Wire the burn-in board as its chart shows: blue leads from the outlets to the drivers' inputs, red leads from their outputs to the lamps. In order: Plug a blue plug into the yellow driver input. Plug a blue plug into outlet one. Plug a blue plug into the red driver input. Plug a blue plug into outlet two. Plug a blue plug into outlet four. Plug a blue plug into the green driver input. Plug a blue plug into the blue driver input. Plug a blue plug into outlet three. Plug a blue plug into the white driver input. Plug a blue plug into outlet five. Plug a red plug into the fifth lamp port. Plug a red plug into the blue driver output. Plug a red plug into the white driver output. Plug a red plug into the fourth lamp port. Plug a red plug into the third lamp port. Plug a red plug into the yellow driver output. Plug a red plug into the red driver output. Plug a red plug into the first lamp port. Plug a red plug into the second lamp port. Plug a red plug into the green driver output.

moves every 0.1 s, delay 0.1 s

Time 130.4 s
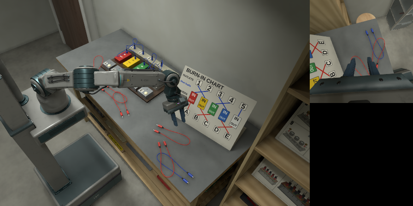C549 R525744425523589461414500449034e428671432

R514523450490492493500e498514484
R514526452491493493500e498517484
R513531455491493492500e500520485
R512537459491492492500
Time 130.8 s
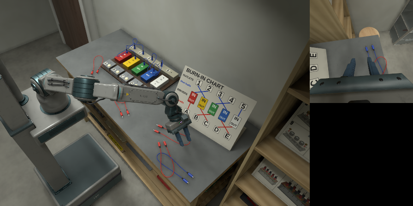C549 R531754404536580452420500440034e427678426

R510541465491492492500
R509545471491492492500e505527490
R507543479493493492500e505527491
R504536486495495494500e504524493
